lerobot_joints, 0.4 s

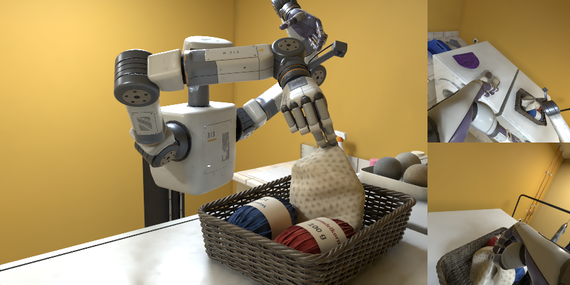R joints -34 137 52 90 71 -87 111, 630 -378 1493, 48 -9 -88, 31 -92 26, 2, tips 21 31 127, 21 49 121, 4 47 118, -10 40 66, -21 39 60. L joints 135 45 -56 101 108 -92 126, 361 93 1700, 17 -89 -42, -90 -31 30, 96, tips 15 12 123, 21 -106 124, 4 -106 125, -13 -107 122, -28 -104 102. Torso joints 879. Camera 879 -1078 1651, -57 79 -22, 81 58 1
{"right_j1.pos": -33.8, "right_j2.pos": 137.4, "right_j3.pos": 51.6, "right_j4.pos": 90.2, "right_j5.pos": 71.4, "right_j6.pos": -87.2, "right_j7.pos": 111.0, "right_grip.pos": 2, "right_thumb_x.pos": 21.4, "right_thumb_y.pos": 31.0, "right_thumb_z.pos": 126.7, "right_index_x.pos": 20.8, "right_index_y.pos": 48.8, "right_index_z.pos": 121.5, "right_middle_x.pos": 4.3, "right_middle_y.pos": 46.9, "right_middle_z.pos": 118.5, "right_ring_x.pos": -9.7, "right_ring_y.pos": 40.4, "right_ring_z.pos": 66.3, "right_little_x.pos": -21.0, "right_little_y.pos": 38.7, "right_little_z.pos": 59.9, "left_j1.pos": 134.9, "left_j2.pos": 45.4, "left_j3.pos": -56.5, "left_j4.pos": 101.2, "left_j5.pos": 107.7, "left_j6.pos": -91.7, "left_j7.pos": 126.1, "left_grip.pos": 100, "left_thumb_x.pos": 15.0, "left_thumb_y.pos": 12.0, "left_thumb_z.pos": 123.1, "left_index_x.pos": 21.1, "left_index_y.pos": -105.6, "left_index_z.pos": 124.2, "left_middle_x.pos": 4.0, "left_middle_y.pos": -106.2, "left_middle_z.pos": 125.3, "left_ring_x.pos": -12.6, "left_ring_y.pos": -106.9, "left_ring_z.pos": 121.5, "left_little_x.pos": -28.2, "left_little_y.pos": -104.4, "left_little_z.pos": 102.2, "t1.pos": 878.6}

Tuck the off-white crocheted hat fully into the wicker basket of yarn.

{"right_j1.pos": -33.8, "right_j2.pos": 137.4, "right_j3.pos": 51.6, "right_j4.pos": 90.2, "right_j5.pos": 71.4, "right_j6.pos": -87.2, "right_j7.pos": 111.0, "right_grip.pos": 0, "right_thumb_x.pos": 20.2, "right_thumb_y.pos": 38.5, "right_thumb_z.pos": 125.1, "right_index_x.pos": 20.6, "right_index_y.pos": 45.6, "right_index_z.pos": 120.0, "right_middle_x.pos": 4.4, "right_middle_y.pos": 46.3, "right_middle_z.pos": 118.2, "right_ring_x.pos": -9.8, "right_ring_y.pos": 40.7, "right_ring_z.pos": 66.4, "right_little_x.pos": -20.8, "right_little_y.pos": 38.6, "right_little_z.pos": 59.9, "left_j1.pos": 134.9, "left_j2.pos": 45.4, "left_j3.pos": -56.5, "left_j4.pos": 101.2, "left_j5.pos": 107.7, "left_j6.pos": -91.7, "left_j7.pos": 126.1, "left_grip.pos": 100, "left_thumb_x.pos": 15.0, "left_thumb_y.pos": 12.0, "left_thumb_z.pos": 123.1, "left_index_x.pos": 21.1, "left_index_y.pos": -105.6, "left_index_z.pos": 124.2, "left_middle_x.pos": 4.0, "left_middle_y.pos": -106.2, "left_middle_z.pos": 125.3, "left_ring_x.pos": -12.6, "left_ring_y.pos": -106.9, "left_ring_z.pos": 121.5, "left_little_x.pos": -28.2, "left_little_y.pos": -104.4, "left_little_z.pos": 102.2, "t1.pos": 878.6}
